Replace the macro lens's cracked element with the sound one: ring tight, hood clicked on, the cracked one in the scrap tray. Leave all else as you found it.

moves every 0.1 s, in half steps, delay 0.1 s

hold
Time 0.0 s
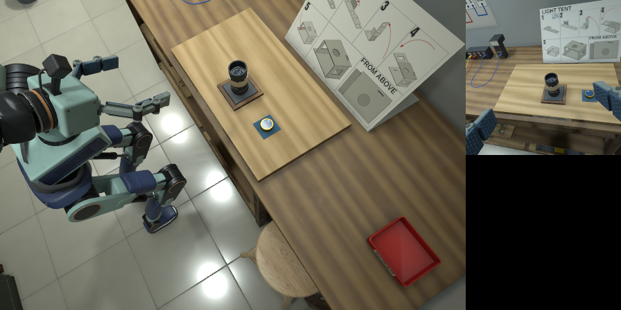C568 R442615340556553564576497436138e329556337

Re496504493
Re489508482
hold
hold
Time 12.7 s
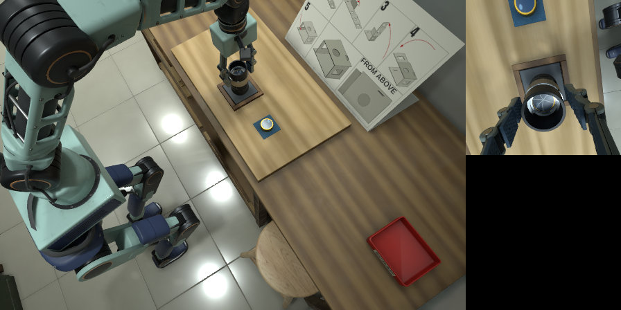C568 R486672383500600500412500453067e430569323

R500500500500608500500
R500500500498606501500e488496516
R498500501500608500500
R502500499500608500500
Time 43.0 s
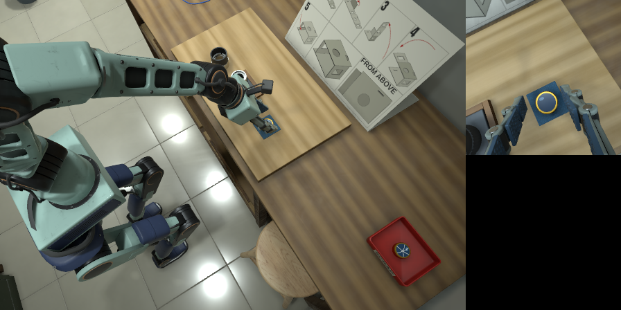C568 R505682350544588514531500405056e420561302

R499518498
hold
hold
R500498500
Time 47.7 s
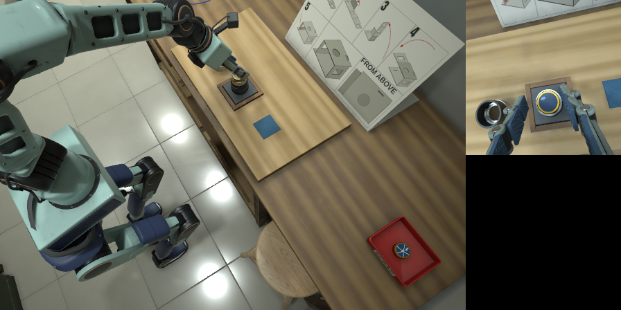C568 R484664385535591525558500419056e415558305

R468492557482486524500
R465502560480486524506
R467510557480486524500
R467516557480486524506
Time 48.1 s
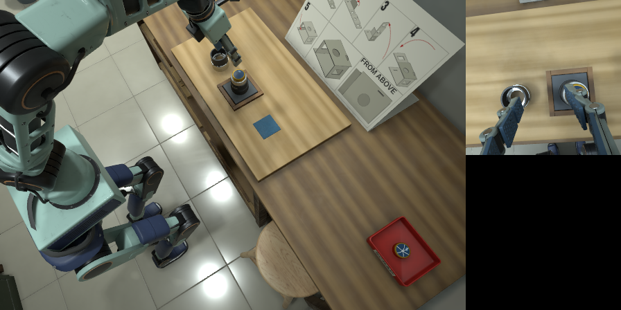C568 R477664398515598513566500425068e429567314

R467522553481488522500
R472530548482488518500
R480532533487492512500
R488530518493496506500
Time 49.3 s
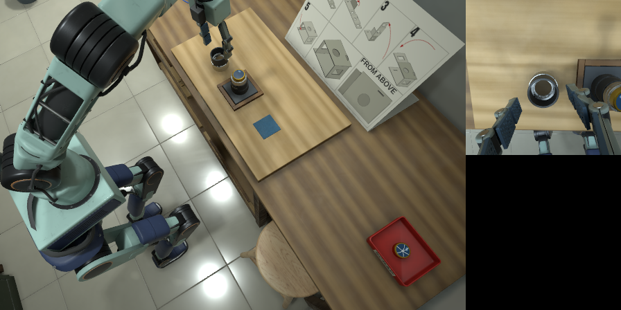C568 R471673408500600500572500431073e440580329

R500552500
R500552500
R499548502
R501540502
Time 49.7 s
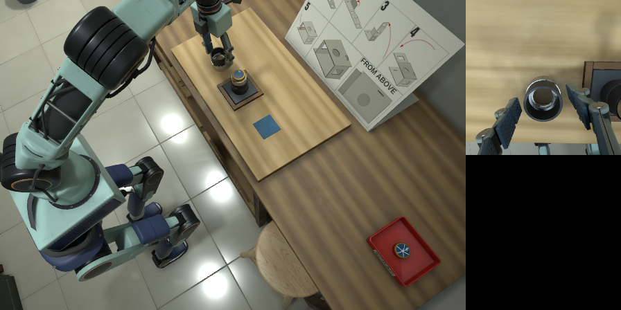C568 R471683409500600500572500431073e443583331

R500522500
hold
hold
hold
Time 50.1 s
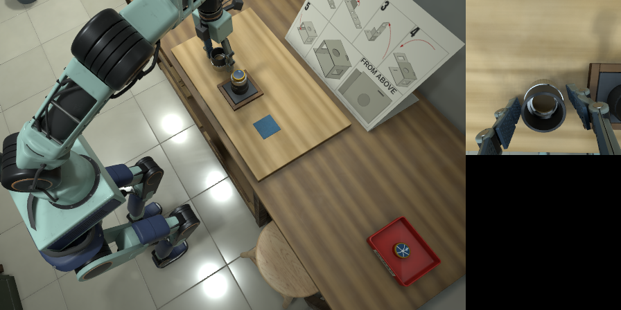C568 R471687409500600500572500431073e444585332

R500500500500500500460
R500500500500500500460
R500500500500500500460
R500500500500500500460
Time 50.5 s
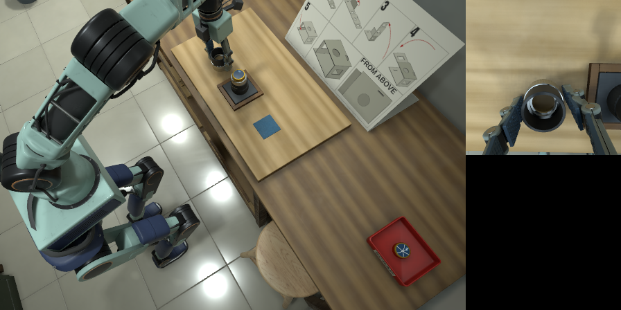C568 R471687409500600500572500431055e444585332

R500500500500500500490
R500500500500500500490
R500500500500500500490
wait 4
R500478500
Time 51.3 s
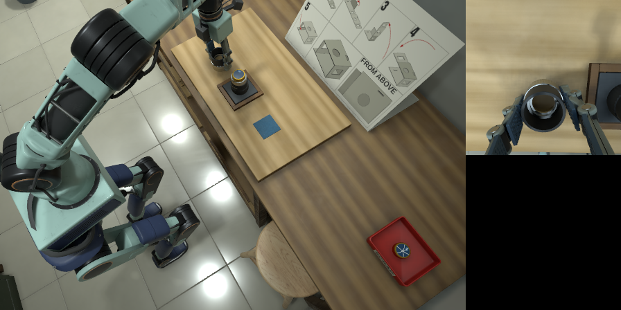C568 R471687409500600500572500431054e444585332

R503454497500502500500
R508432485500508500500
R517420472500514500500
R527420457500522500500e483468461
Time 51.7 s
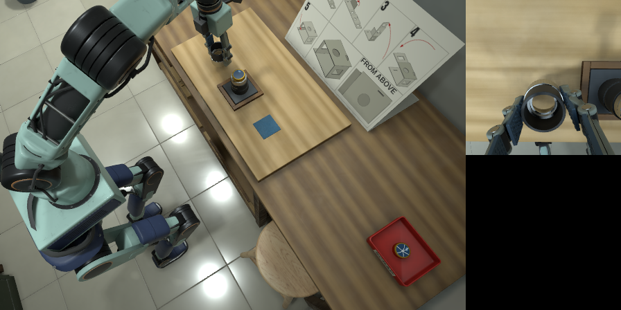C568 R472679407500600500571500429054e441581329

R533430447500528500500
R540442436498534501500
R539452435499534502500
R540464436498534501500
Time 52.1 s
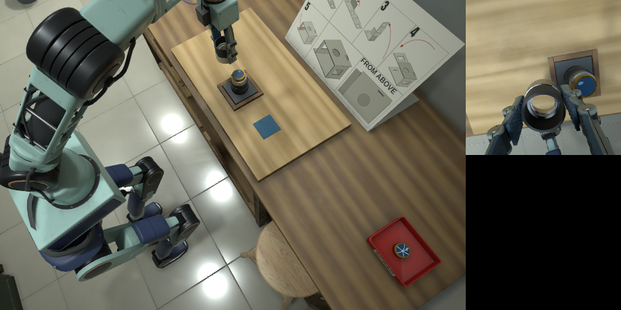C568 R479663396500600501555500416054e437574321

R537476440500532500500
R527496457500524500500
R516514475498512501500
R506516492
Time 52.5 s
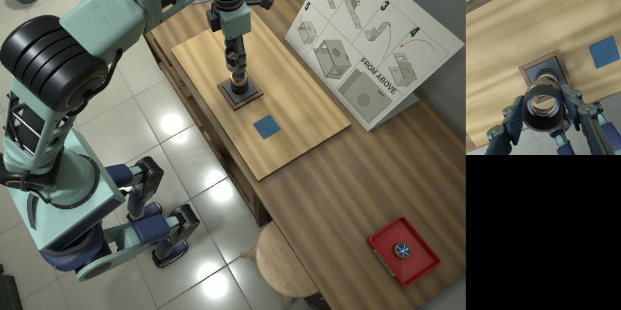C568 R486658384500600501535501406054e434571314

hold
hold
hold
R500518500
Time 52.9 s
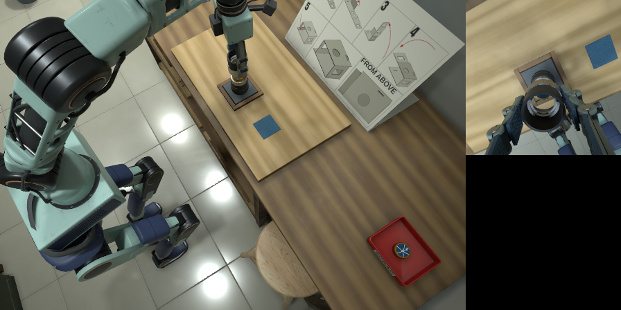C568 R487660383500600500533500406054e435572314

R498534501
R498540501
R498532501
R500518500502502499500
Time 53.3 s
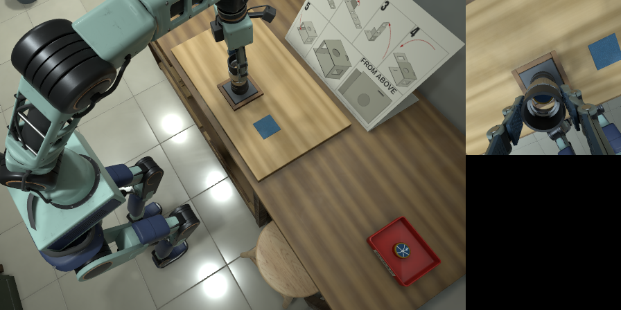C568 R487667383500600500533500406054e437573315

hold
hold
hold
R498502501500484500500
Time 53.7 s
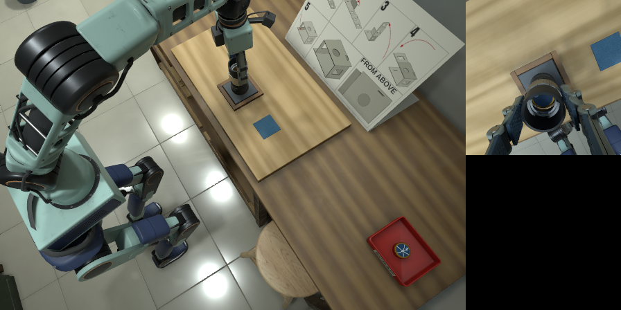C568 R487668383500600500532500405054e437573314

R498504501500468500500
R500506500500462500500
R500506500500462500500
R500508500500462500500
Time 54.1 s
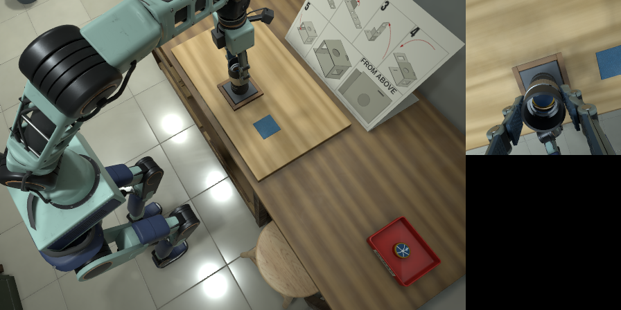C568 R486669383500600500550500413054e438574314

R500506500500464500500
R500504500500478500500
hold
hold
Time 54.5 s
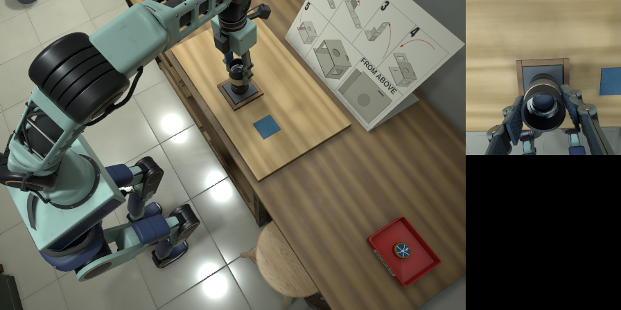C568 R486670383500600500569500427054e440576312

hold
R500504500
R500508500500508500500
R500508500500544500500
R500504500500584500500
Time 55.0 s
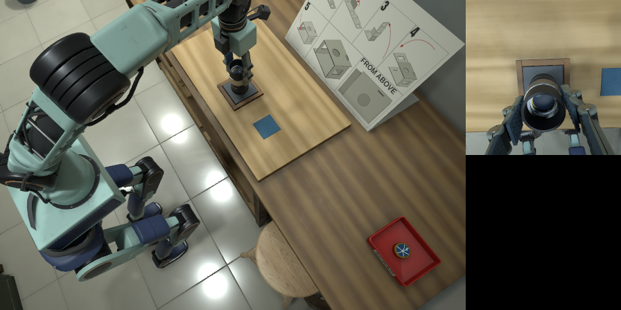C568 R486671383500600500564500423054e439576313

R500504500500604500500
R500504500500608500500e483486520
R500504500500610500500
R500504500500608500500
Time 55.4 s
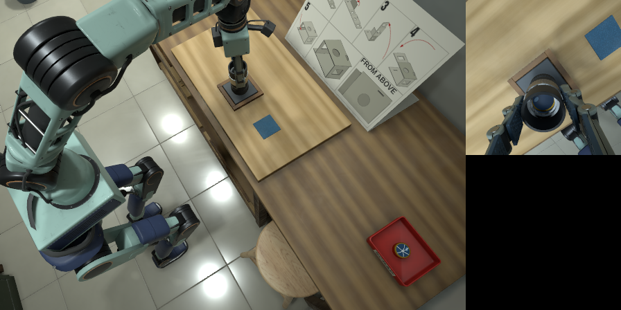C568 R486671383500600500503500400054e436573317

R500504500500610500500
R500504500501610502500
R500504500501610502500
R500504500498610501500
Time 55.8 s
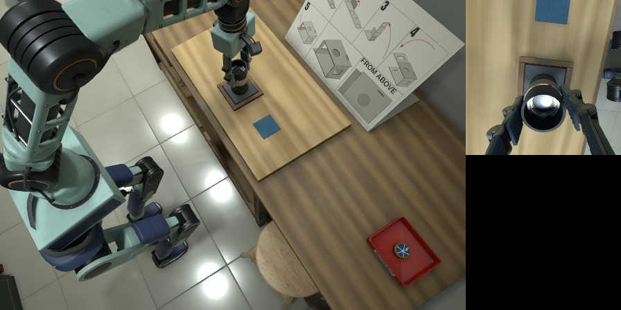C568 R486671383500600500430500428054e432570321

R500504500498608501500
R500504500498608501500
R500504500499608502500
R500504500501608502500
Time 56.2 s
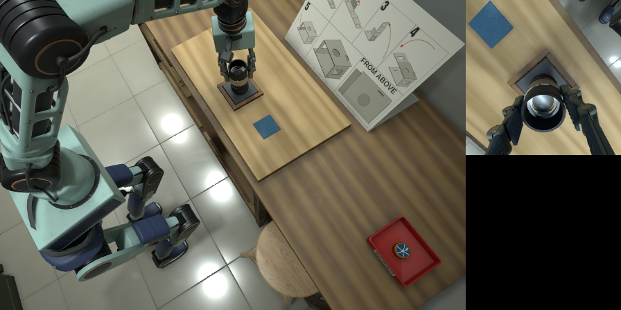C568 R486671383500600500401500511054e427567328

R500504500501610502500e490498515
R500504500501608502500
R500504500501610502500
R500504500501608502500
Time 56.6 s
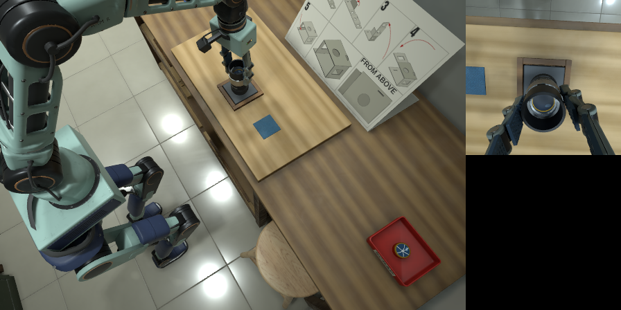C568 R486671383500600500433500574054e424567331

R500504500501610502500
R500504500500608500500
R500504500500610500500
R500504500500608500500
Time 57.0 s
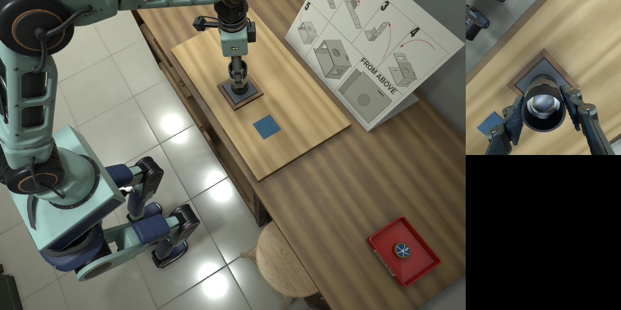C568 R486671383500600500507500600054e421566335

R500504500500610500500
R499504498500610500500
R499504498500612500500
R499504498500608500500e492502515
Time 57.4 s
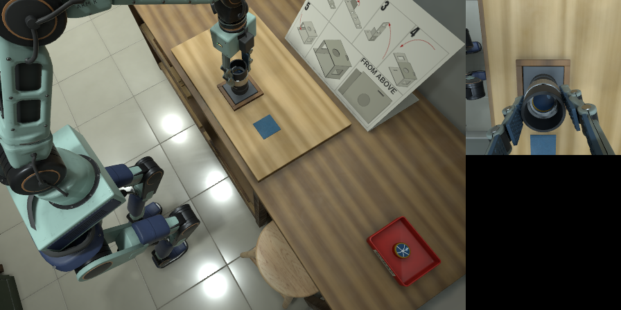C568 R486671383500600500577500564054e418566339

R499504498498608501500
R499504498498610501500
R499504498498610501500
R499504498498610501500
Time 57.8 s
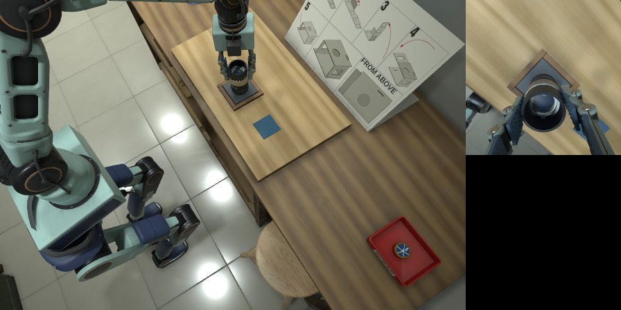C568 R486671383500600500599500488054e416567343

R499504498498608501500
R499504498499602502500
R499504498500564500500
R498504499500524500513
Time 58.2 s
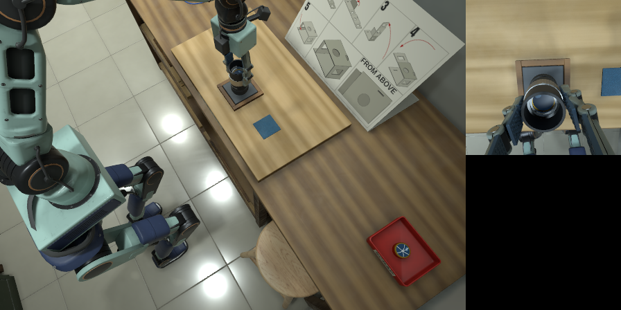C568 R487671383500600500557500417054e413568348

hold
hold
hold
hold
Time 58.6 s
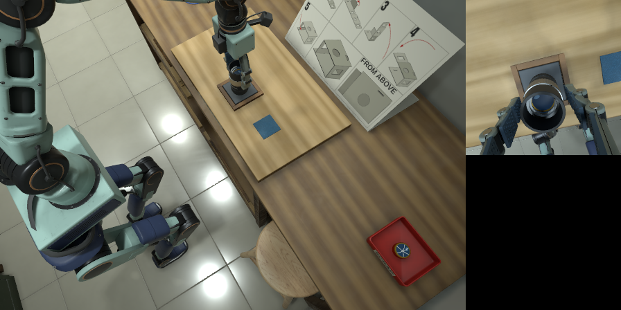C568 R486672383500600500553500415068e413568348

hold
R500500500500454500500
R500500500500410500500
R502500499500394500500
R500500500500392500500
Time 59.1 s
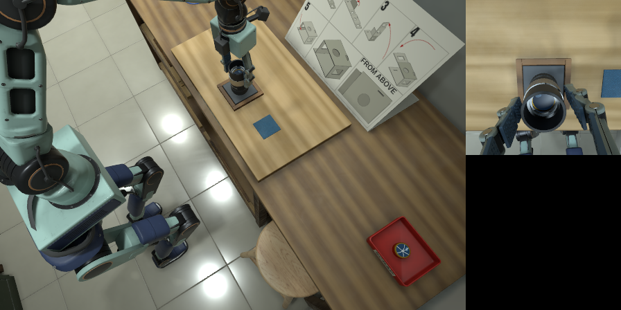C568 R486672383500600500583500445068e415567346

R500500500500392500500
R500500500500392500500
R500500500500392500500
R500500500501392502500
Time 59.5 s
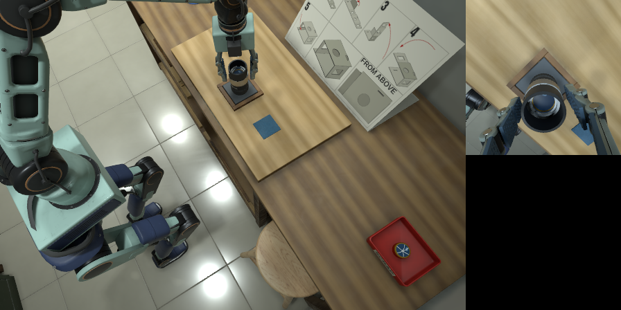C568 R486672383500600500597500523068e417567342

R500500500502392501500
R500500500502392499500
R500498500500392500500
R501498502500392500500
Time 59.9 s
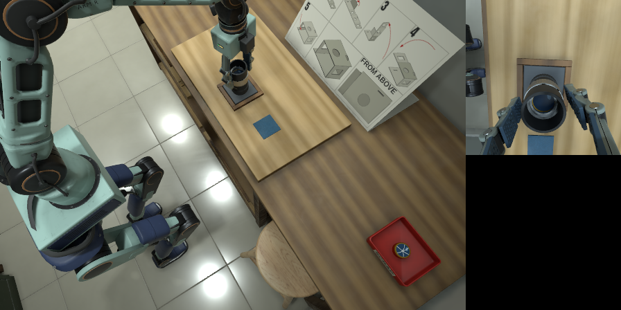C568 R486672383500600500551500586068e420566338

R502500499500392500500
R499500498500394500500
R500500500500392500500
R500502500500392500500
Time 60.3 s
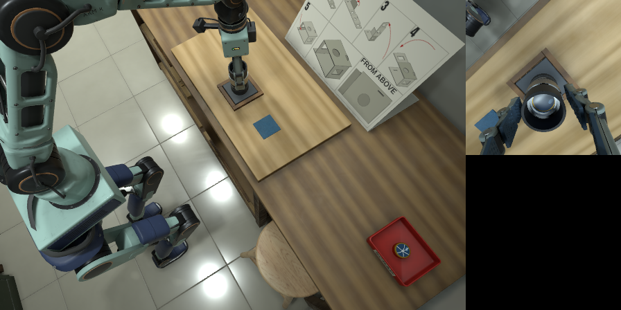C568 R486672383500600500482500598068e422567335

R500500500500390500500
R500500500501392502500
R500500500501394502500e520506476
R500502500500394500500
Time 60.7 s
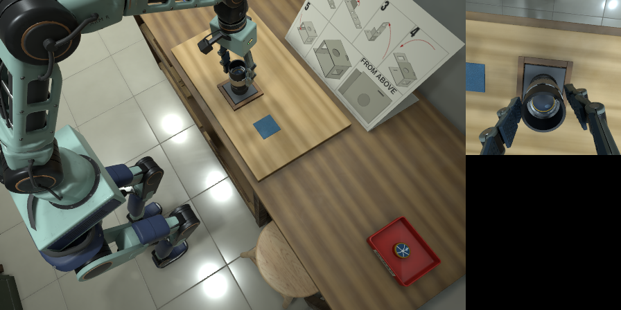C568 R486672383500600500411500546068e426568329

R500500500502392499500
R500500500502392499500
R500500500500392500500
R500500500500392500500
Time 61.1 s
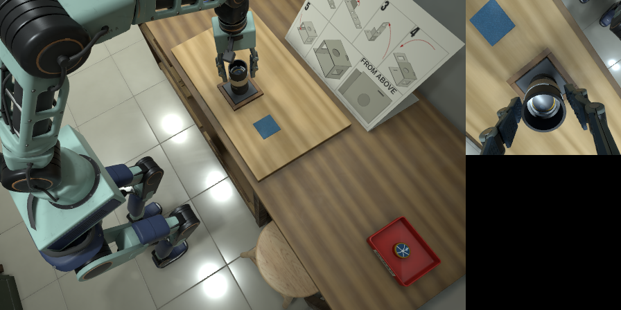C568 R486672383500600500405500467068e429569325

R500500500500392500500
R500500500500392500500
R501500502500392500500
R500500500502394499500e521514473
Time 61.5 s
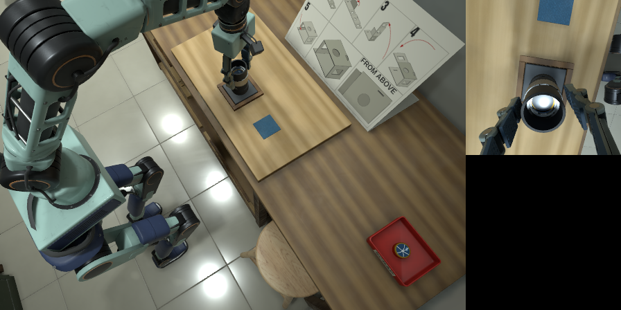C568 R486672383500600500450500413068e432570321

R500500500502392499500
R500500500500392500500
R501498502500392500500
R500500500500400500500
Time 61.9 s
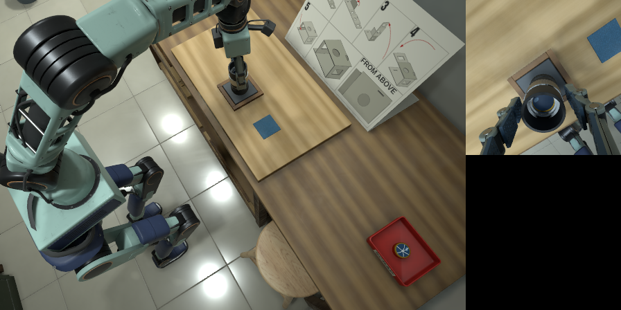C568 R486672383500600500537500407068e438574315

R499500498500436500500
R499500498500478500500
R500500500
hold
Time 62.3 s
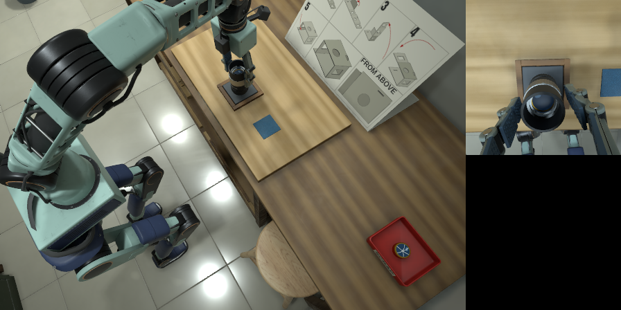C568 R486672383500600500569500428068e439576313

R500500500500500500460
R498500501500500500460
R500500500500500500460
R501500502500500500460
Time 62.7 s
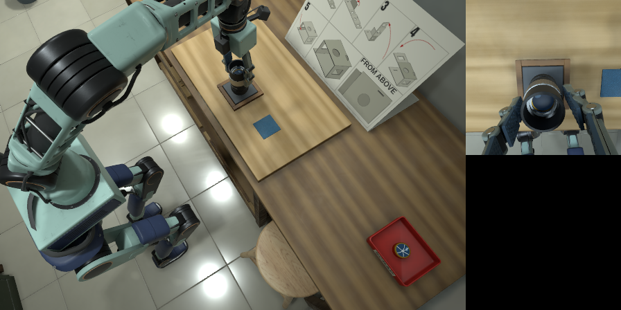C568 R486672383500600500569500428055e439576313

R500500500500500500490
R500500500500500500490
R500500500500508500490
R500500500500546500500
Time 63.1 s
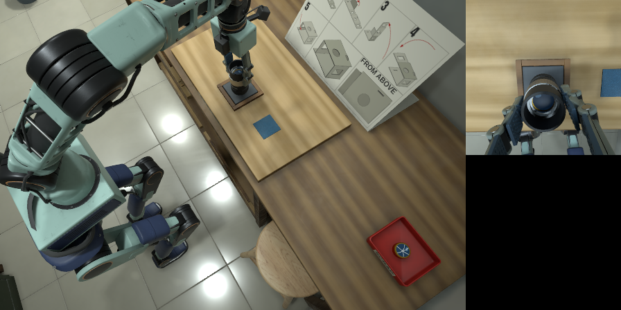C568 R486672383500600500569500428055e439576313

R500500500500586500500
R500500500500606500500
R500500500500608500500
R500500500500608500500
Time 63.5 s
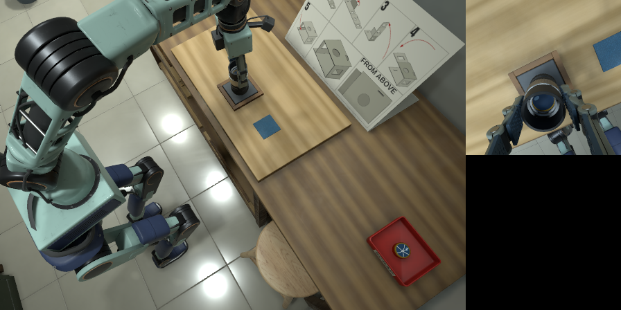C568 R486672383500600500514500401055e435572318

R500502500500610500500e487490518
R500502500500606500500
R500502500501608502500
R500502500500608500500
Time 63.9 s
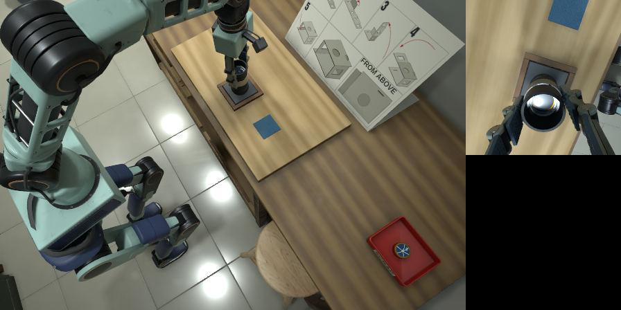C568 R486672383500600500437500422055e431570322

R500502500500606500500
R500502500500606500500
R500502500498608501500
R500502500498608501500
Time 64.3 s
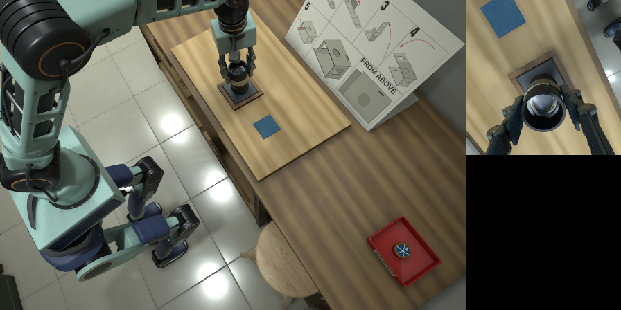C568 R486672383500600500400500491055e427568327

R500502500500610500500
R500502500501606502500
R500502500501608502500
R500502500498606501500
